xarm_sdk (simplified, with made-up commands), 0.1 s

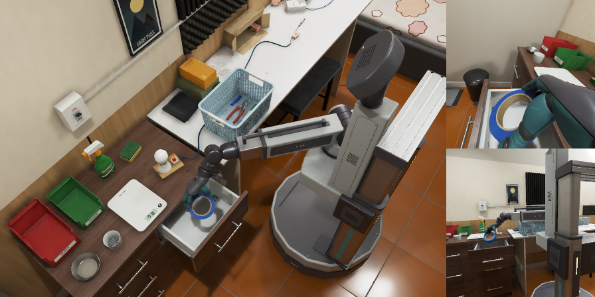R 377 570 811, -36 20 -91, 50 87 -1, 93, tips 16 -16 120, 21 104 119, 4 103 123, -12 99 119, -28 96 101. Camera -231 1072 2332, 38 -42 -82, -79 -61 -5
arm.set_servo_cartesian([376.8, 569.8, 810.7, -179.6, -24.6, 150.1])
arm.set_gripper_position(850)
arm.move_thumb(16.2, -16.1, 119.8)
arm.move_index(21.2, 103.7, 119.0)
arm.move_middle(4.0, 102.6, 122.7)
arm.move_ring(-12.4, 99.0, 119.3)
arm.move_little(-28.4, 96.1, 101.2)

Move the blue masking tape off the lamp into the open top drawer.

arm.set_servo_cartesian([378.2, 569.7, 792.6, -179.6, -24.6, 150.1])
arm.set_gripper_position(817)
arm.move_thumb(14.1, -1.9, 121.8)
arm.move_index(19.8, 88.1, 122.8)
arm.move_middle(3.9, 92.1, 123.7)
arm.move_ring(-11.8, 95.1, 119.8)
arm.move_little(-28.4, 96.8, 101.1)
